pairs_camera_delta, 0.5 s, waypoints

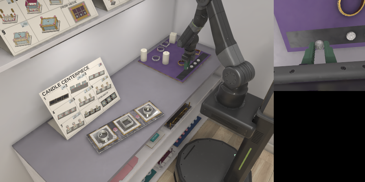R 351 -171 1705, 0 73 69, 64 -53 56, 20. Base. Camera 1107, -1 -73 -68

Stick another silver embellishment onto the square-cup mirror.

position x=-121 y=+97 z=-119 rotation rx=+0.1 ry=+2.7 rz=+2.5 grip=-10 | base forward=+0 left=+0 turn_left=+0.0
